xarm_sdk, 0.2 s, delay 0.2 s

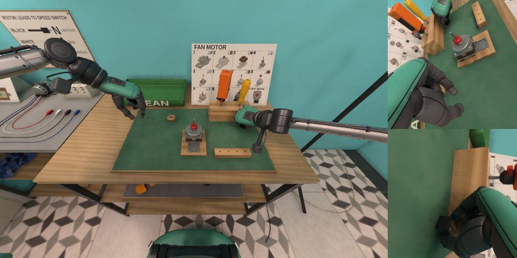R 573 -230 30, 52 -36 -77, 58 82 1, 9, tips 15 29 124, 15 62 126, 6 43 69, -10 40 62, -21 39 55. L 486 200 154, 0 0 -100, -26 97 0, 7, tips 15 -31 125, 16 -62 126, 7 -44 74, -10 -40 66, -22 -39 60. Base. Head 0 39. Camera 149 0 452, 67 0 -74, 0 -100 0
right.set_servo_cartesian([572.9, -230.2, 30.1, 179.6, 39.5, 144.4])
right.set_gripper_position(82)
right.move_thumb(15.1, 28.6, 124.5)
right.move_index(15.2, 62.2, 125.7)
right.move_middle(6.2, 43.4, 69.4)
right.move_ring(-9.8, 40.0, 61.5)
right.move_little(-20.8, 39.4, 55.2)
left.set_servo_cartesian([486.2, 199.5, 153.8, -179.9, 0.1, -164.9])
left.set_gripper_position(58)
left.move_thumb(15.0, -31.3, 124.5)
left.move_index(15.7, -61.9, 125.7)
left.move_middle(6.6, -43.8, 74.4)
left.move_ring(-10.2, -40.3, 65.9)
left.move_little(-21.7, -39.3, 59.6)
base.move(0.0, 0.0, 0.0)
head.move(0.1, 39.0)

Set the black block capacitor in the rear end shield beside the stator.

right.set_servo_cartesian([566.5, -228.4, 41.8, 179.6, 39.5, 143.2])
right.set_gripper_position(0)
right.move_thumb(16.0, 42.7, 120.5)
right.move_index(17.2, 47.6, 121.1)
right.move_middle(6.2, 43.5, 65.5)
right.move_ring(-9.8, 41.0, 57.7)
right.move_little(-21.3, 40.7, 52.2)
left.set_gripper_position(61)
left.move_thumb(15.5, -30.8, 124.4)
left.move_index(15.6, -61.9, 125.7)
left.move_middle(6.5, -43.8, 73.7)
left.move_little(-21.5, -39.3, 59.7)
base.move(-0.1, 0.0, 0.0)
